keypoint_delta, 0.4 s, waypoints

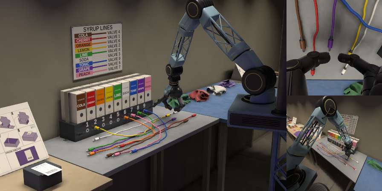R 190 714 2487, 0 99 16, -84 -9 54, 16, tips 0 -21 158, 30 125 157, 0 18 160, -30 124 157. Base. Camera 781, 0 24 97, 100 0 0

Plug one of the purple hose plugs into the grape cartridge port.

R491542492503501470498504480t500499500i500500500m500500500r500500500 B500500500
